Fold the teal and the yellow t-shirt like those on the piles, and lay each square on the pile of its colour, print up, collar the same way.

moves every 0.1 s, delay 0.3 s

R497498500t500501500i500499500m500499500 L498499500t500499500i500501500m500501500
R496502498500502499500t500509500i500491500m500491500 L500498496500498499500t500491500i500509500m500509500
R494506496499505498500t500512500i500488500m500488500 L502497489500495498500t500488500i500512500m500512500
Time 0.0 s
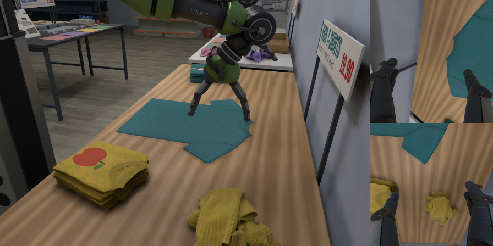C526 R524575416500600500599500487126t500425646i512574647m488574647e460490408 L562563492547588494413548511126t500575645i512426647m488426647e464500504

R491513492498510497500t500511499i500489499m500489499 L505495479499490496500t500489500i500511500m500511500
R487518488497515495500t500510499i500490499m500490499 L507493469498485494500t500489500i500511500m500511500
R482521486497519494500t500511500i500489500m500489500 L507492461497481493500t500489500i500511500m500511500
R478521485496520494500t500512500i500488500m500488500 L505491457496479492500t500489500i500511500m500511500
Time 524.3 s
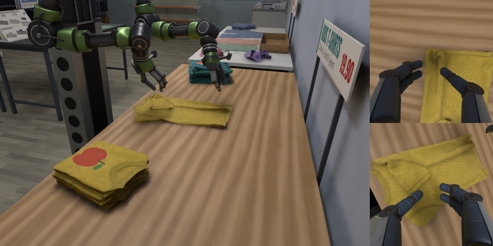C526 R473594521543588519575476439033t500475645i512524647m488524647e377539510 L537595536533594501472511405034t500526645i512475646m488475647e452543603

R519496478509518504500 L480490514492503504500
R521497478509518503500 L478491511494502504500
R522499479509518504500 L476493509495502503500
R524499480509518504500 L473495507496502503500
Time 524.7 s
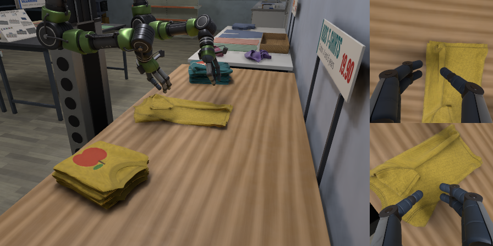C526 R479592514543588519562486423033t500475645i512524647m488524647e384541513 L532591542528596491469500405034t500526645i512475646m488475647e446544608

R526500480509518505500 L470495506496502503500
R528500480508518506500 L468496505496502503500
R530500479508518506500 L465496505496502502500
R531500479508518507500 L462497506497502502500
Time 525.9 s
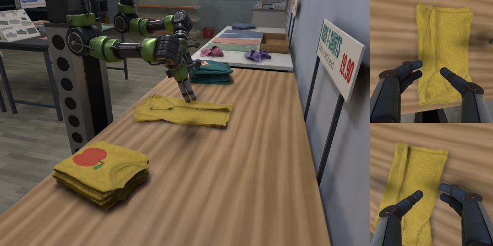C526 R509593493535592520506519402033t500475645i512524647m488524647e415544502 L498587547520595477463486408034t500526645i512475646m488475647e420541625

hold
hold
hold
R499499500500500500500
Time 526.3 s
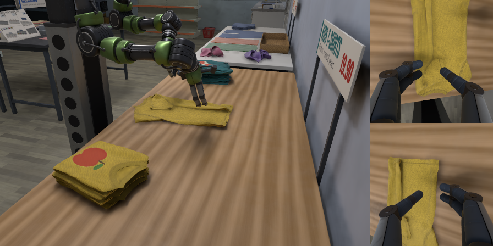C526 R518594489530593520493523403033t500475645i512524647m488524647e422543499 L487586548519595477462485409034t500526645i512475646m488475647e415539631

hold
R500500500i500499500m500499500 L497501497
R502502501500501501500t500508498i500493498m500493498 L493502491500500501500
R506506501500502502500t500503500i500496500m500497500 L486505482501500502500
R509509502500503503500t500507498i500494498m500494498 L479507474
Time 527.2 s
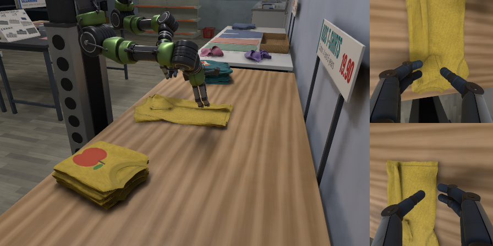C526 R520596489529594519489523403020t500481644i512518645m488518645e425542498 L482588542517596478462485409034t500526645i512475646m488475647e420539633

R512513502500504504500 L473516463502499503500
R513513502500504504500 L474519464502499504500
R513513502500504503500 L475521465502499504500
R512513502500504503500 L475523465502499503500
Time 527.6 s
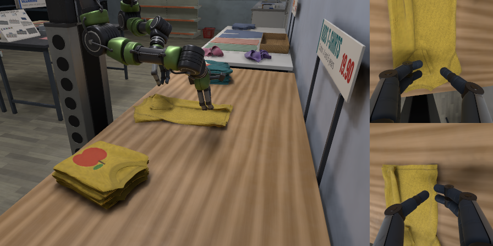C526 R524601490526595518484523404015t500484644i512516646m488516645e429541497 L473593530514597480464486408034t500526645i512475646m488475647e429541631

R512513502500504503500t500499500 L476524466503499503500
R511513502500504504500 L477526467503498503500
R511512502500504503500 L479524470503498503500
R509509502500503503500 L483521475
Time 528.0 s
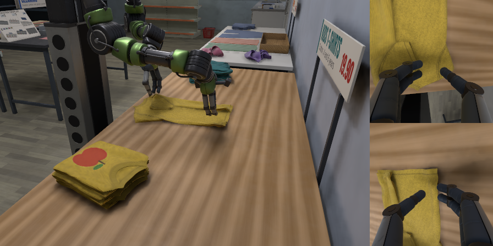C526 R529606490522596517479522405023t500480645i512519647m488519647e434540495 L465600518510598483465488407034t500526645i512475646m488475647e435543624

R506506502 L488514483501499501500
R503503501 L493508491501500501500
R500501501500501500500
hold
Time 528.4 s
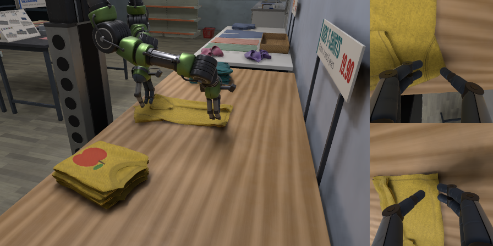C526 R532610491519597516474521406024t500479645i512520647m488519647e439538494 L459608508508599486468490406034t500526645i512475646m488475647e439544615

hold
hold
R501502500498500502500
R502506500496500504500 L499499501
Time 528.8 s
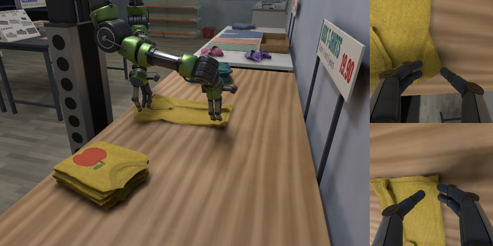C526 R533610491519597516473521406024t500479645i512520647m488519647e439538494 L458609507507599487468490406034t500526645i512475646m488475647e439544614

R503511500493500506500
R503515499492500507500
R502518500493500506500
R501518500495500505500
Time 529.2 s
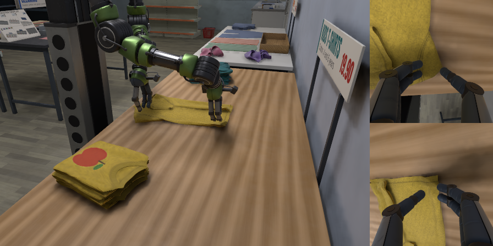C526 R533611490517598514473518406024t500479645i512520647m488519647e441537494 L458609507507599487468490406034t500526645i512475646m488475647e439544614

R500516501496500503500
R499512501
R499507501
hold
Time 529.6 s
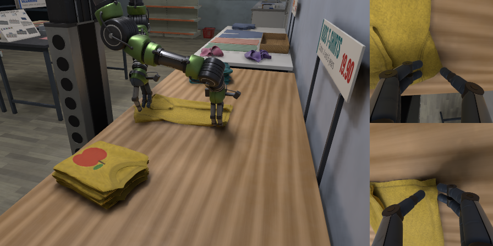C526 R534617490510599507472509405024t500479645i512520647m488520647e446535494 L458609507507599487468490406034t500526645i512475646m488475647e439544614

hold
hold
R499501501t500504500i500495500m500496500
R500501502t500505500m500495500
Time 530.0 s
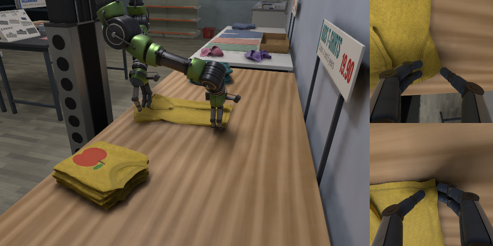C526 R534620490509599505472507404024t500479645i512520647m488519647e446535494 L458609507507599487468490406034t500526645i512475646m488475647e439544614

R500501503i500494500
R500501504t500505500i500494500m500495500
Rt500505500i500494500m500496500
R500501504t500505500i500494500m500496500
Rt500505500i500494500m500496501
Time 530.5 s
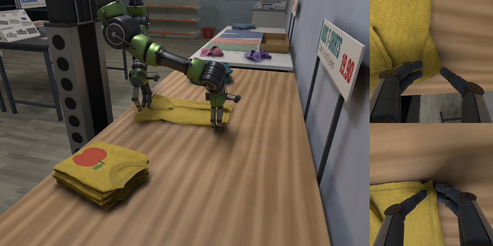C526 R534620490509599505472507404014t500483645i512514647m488515646e447535494 L458609507507599487468490406034t500526645i512475646m488475647e439544614

R500500503t500505500i500494500m500496501
R500500503t500505500i500493499m500496500
R500501504t500506500i500493499m500495500
Rt500506500i500493499m500494500
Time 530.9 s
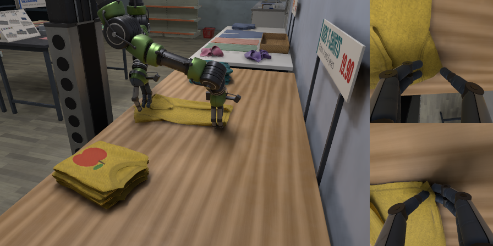C526 R534620491509599505472507404004t500489646i512508648m488511647e447535494 L458609507507599487468490406034t500526645i512475646m488475647e439544614

R499501503t500502499i500496498
Ri500496498m500493500
Rt500505498i500494498m500497499
Rt500518492i500485493m500489494
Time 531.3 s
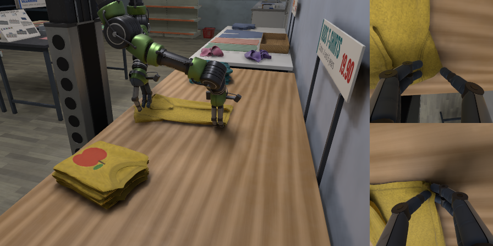C526 R535620492509599505472507404000t500491647i512507649m488508648e447535495 L458609507507599487468490406034t500526645i512475646m488475647e439544614

Rt500529483i500476487m500480488
Rt500536475i500469481m500473483
Rt500535476m500474485
Ri500470482m500475485
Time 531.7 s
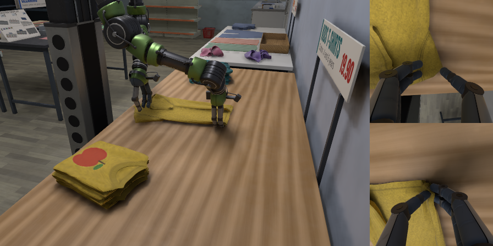C526 R535620492509599505472507404000t500492646i512506648m488505647e447535495 L458609507507599487468490406034t500526645i512475646m488475647e439544614

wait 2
R499499500502500500500 L499500499501500500500
R499499500505500499500 L499501498502500500500
R499498499509500497500 L499501496504500500500
R499497498512500496500 L499502494505499499500
R499496498514499495500 L499502493506499499500
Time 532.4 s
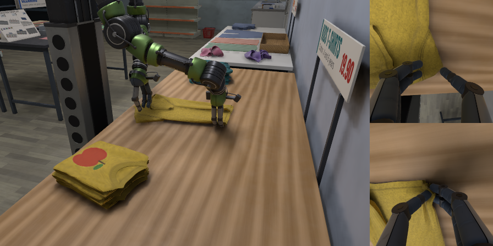C526 R535620492509599506472508404000t500493646i512505648m488504646e447535494 L458609507507599488468491406034t500526645i512475646m488475647e439544613

R499495497515499494500 L498502493506500499500
R499496498515499494500 L498503494506500500500
R498496498515500494500 L498503494507500500500
R498497499515500495500 L498504494507500500500
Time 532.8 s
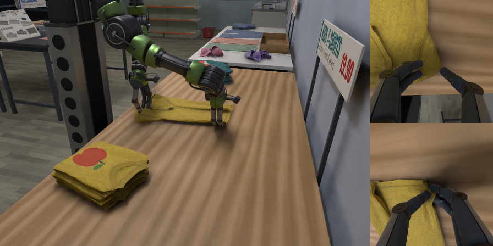C526 R534620492513597519473522406000t500493646i512505648m488504646e448534491 L458610505508599493468496405034t500526645i512475646m488475647e440544608

R498497498515500495500 L498505494507500500500
R498497498514499495500 L499509494508500499500
R499497499512499496500 L499513494510499499500
R499497500 L499516496510499499500
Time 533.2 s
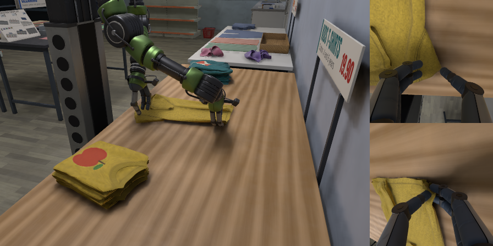C526 R534618492519592536475540412000t500493646i512505648m488504646e451531486 L457611503508600501468503405034t500526645i512475646m488475647e441544602

R499498501503500499500 L499518498509499499500
R499498501500500500500 L499516500507500499500
R499499502 L499513501
R499499502499500500500 L499508502503500500500
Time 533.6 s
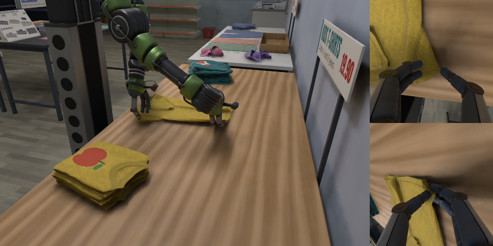C526 R534618491522586547477551417000t500493646i512505648m488504646e456527482 L457615501508599512469514406034t500526645i512475646m488475647e443542594

R499499502499500500500 L500504501501500500500
L500502502
hold
Lt500502501
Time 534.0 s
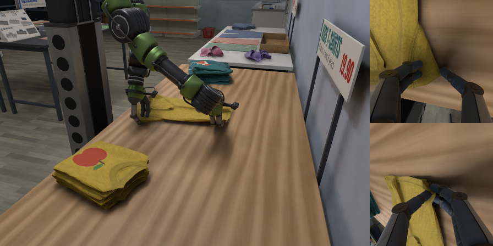C526 R534618491522586546477551417000t500493646i512505648m488504646e455528482 L457619501509598517469519407034t500525645i512475646m488475647e443542591

hold
L500502503t500497501i500505500m500505500
L500502504t500496501
L501503506t500496500m500505500
L501503507t500495500i500505500m500505500
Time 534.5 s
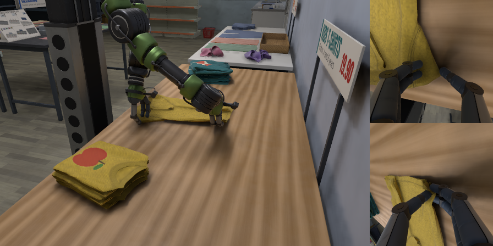C526 R534618491522586546477550417000t500493646i512505648m488504646e455528482 L457619501509598517469519407032t500525645i512476646m488475647e443542591

L501503508t500495500m500505500
L501503508i500504500m500505500
L501502507t500496500i500505500m500505500
L501502507t500496500m500505500
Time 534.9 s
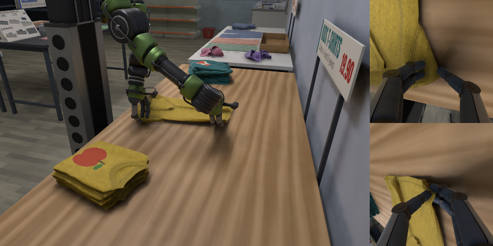C526 R534618491522586546477550417000t500493646i512505648m488504646e455528482 L457620502509598517469519407020t500519645i512482646m488482647e443542592

L501502507i500505500m500505500
L501501507t500497501i500505500m500505500
L501501507t500497501i500505500m500505500
L501501507t500496500i500505500m500506499
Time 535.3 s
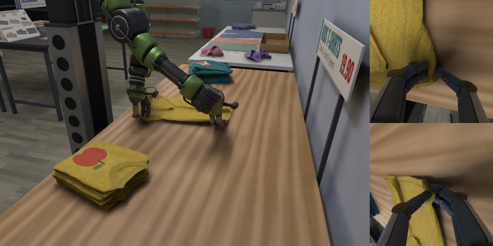C526 R534618491522586546477550417000t500493646i512505648m488504646e455528482 L458620503509598517469519407010t500514645i512487646m488487647e443542593

Lt500495500i500505500m500506500
L500502505t500495500i500505500m500506500
Lt500494500i500506500m500506500
Lt500499499i500506499m500507499
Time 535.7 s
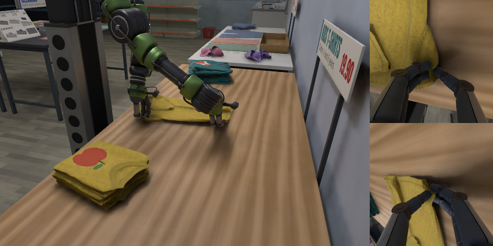C526 R534618491522586546477550417000t500493646i512505648m488504646e455528482 L458620505509598517469519407002t500511646i512492647m488492647e443542594

Li500507499m500503499
Lt500484493i500512495m500513494
Lt500471484i500520488m500522488
L499502502t500463476i500527483m500528483
hold
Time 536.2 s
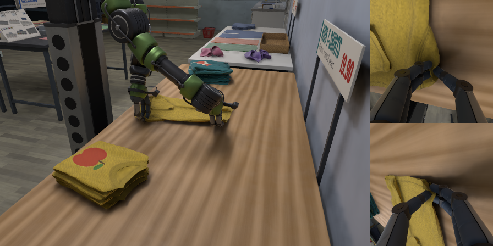C526 R534618491522586546477550417000t500493646i512505648m488504646e455528482 L458620505509598517469519407001t500512646i512495648m488494648e443542595

Lt500465477
hold
hold
R500498501497500500500 L499498502498500500500
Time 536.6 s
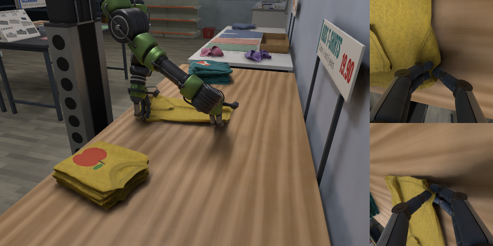C526 R534618491522586546477550417000t500493646i512505648m488504646e455528482 L458620505509598517469519407000t500509645i512496647m488495647e443542595

R500495502494501501500 L499493503495500501500
R500491505489501501500 L500486506491500501500
R500488508486502501500 L501480510488500502500
R501487510483502501500 L502478514487501502500
R501488511482502501500 L503478517487501503500
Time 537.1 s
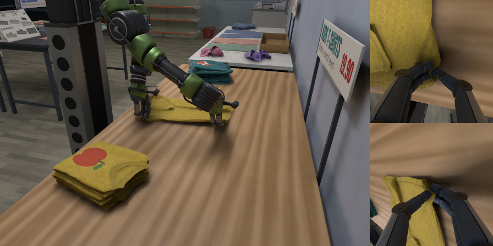C526 R534617491522589541476546414000t500493646i512505648m488504646e451531485 L458618505508599513469515406000t500508645i512496647m488495647e442543598

R502489512482502501500 L505480519487501502500
R503491514483502501500 L506482522486500502500
R504492515483502500500 L506485525486500502500
R504494516483502500500 L507487527486500503500
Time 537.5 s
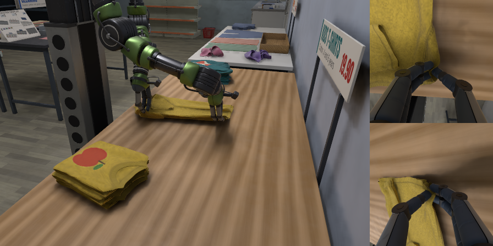C526 R535613494521595523474528407000t500493646i512505648m488504646e442537493 L459611510506600499468500405000t500508645i512496646m488495647e440544610

R504495517482502500500 L507490528487500503500
R503497517482502501500 L507492529487500502500
R504499517482502501500 L507496529487500502500
R503501516482502501500 L508499529486501502500
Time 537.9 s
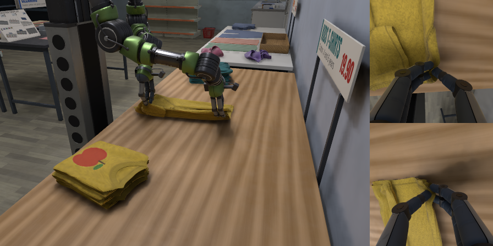C526 R536612498521598503472509404000t500493646i512505648m488504646e438539499 L462607518503598483468485407000t500508645i512496646m488495647e435543624

R503503515482501501500 L508502528486501502500
R503504514483501501500 L507504527486500502500
R503505513483502501500 L506507525487500502500
R503506512483502500500 L505510523487500502500
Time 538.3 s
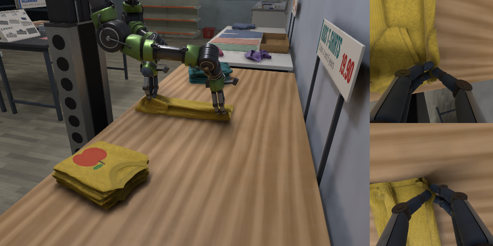C526 R538612503519597483470489405000t500493645i512505648m488504646e437539503 L464606527500595468468470410000t500508645i512496646m488495647e427541633

R502507511482502500500 L505512520486500502500
R502508509482502500500 L504513517486500502500
R501508507482502500500 L503515513486500502500
R500509505483502501500 L502515510487500502500
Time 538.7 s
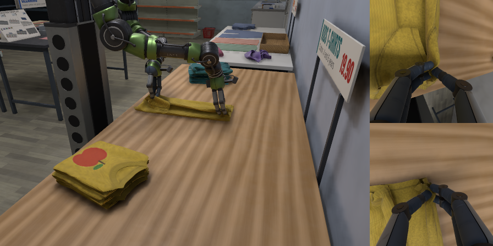C526 R539614507518592464468471410000t500493645i512505648m488504646e439539507 L466608534498589454469456416000t500508645i512496646m488495647e418538635

R500508503485501501500 L501514506489500501500
R500506502488501500500 L501511504491500501500
hold
hold
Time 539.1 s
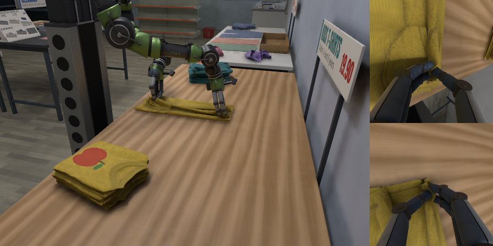C526 R539617508516583446467453418000t500493645i512505648m488504646e442537511 L467613538496581441470443424000t500508645i512496646m488495647e414538631

hold
hold
hold
hold
